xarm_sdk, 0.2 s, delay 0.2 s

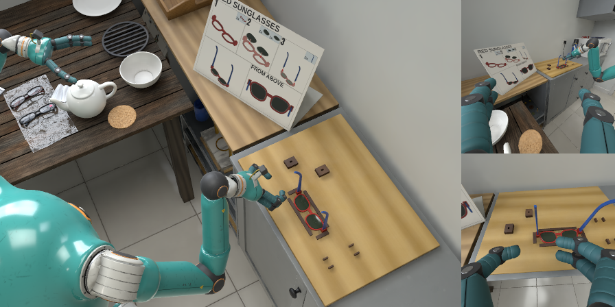R 537 -401 934, 64 -41 -65, -54 -84 0, 50, tips 0 -34 131, 12 33 132, -12 33 132. L 541 274 1068, 38 -90 -20, -93 -37 -5, 126, tips 0 75 145, 12 -74 147, -12 -74 147. Base. Camera -131 -727 2322, 43 30 -85, 53 -85 -3
right.set_servo_cartesian([536.6, -400.7, 934.2, 179.7, -49.8, -32.1])
right.set_gripper_position(338)
right.move_thumb(0.0, -34.3, 131.2)
right.move_index(11.5, 32.8, 131.9)
right.move_middle(-11.5, 33.1, 132.3)
left.set_servo_cartesian([541.5, 273.9, 1067.8, -167.3, -78.0, -80.4])
left.set_gripper_position(850)
left.move_thumb(0.0, 75.1, 145.4)
left.move_index(11.5, -74.1, 146.5)
left.move_middle(-11.5, -74.1, 146.5)
base.move(0.0, 0.0, 0.0)

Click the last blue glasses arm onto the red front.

finish()
